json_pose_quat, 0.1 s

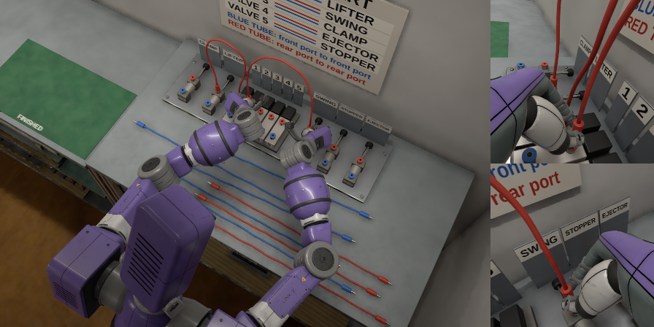R 772 -53 103, 45 51 -73, 71 -70 -5, 2, tips 13 35 125, 16 58 126, 6 45 63, -10 43 56. L 769 167 103, 67 -5 -74, -5 -100 2, 2, tips 15 -35 125, 16 -59 126, 6 -46 62, -10 -43 55. Base. Camera 16 -322 1482, 36 25 -90, 52 -86 -3
{"right": {"position": [0.772, -0.053, 0.103], "rotation": [0.165, -0.861, -0.350, -0.330], "gripper": 0.002, "thumb": [0.013, 0.035, 0.125], "index": [0.016, 0.058, 0.126], "middle": [0.006, 0.045, 0.063], "ring": [-0.010, 0.043, 0.056]}, "left": {"position": [0.769, 0.167, 0.103], "rotation": [0.019, 0.932, -0.020, 0.362], "gripper": 0.002, "thumb": [0.015, -0.035, 0.125], "index": [0.016, -0.059, 0.126], "middle": [0.006, -0.046, 0.062], "ring": [-0.010, -0.043, 0.055]}, "base": [0.000, 0.000, 0.000]}

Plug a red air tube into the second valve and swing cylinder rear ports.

{"right": {"gripper": 0.000, "thumb": [0.015, 0.048, 0.121], "index": [0.018, 0.045, 0.122], "middle": [0.006, 0.044, 0.063]}, "left": {"position": [0.768, 0.166, 0.103], "gripper": 0.000, "thumb": [0.017, -0.048, 0.120], "index": [0.018, -0.046, 0.122]}}
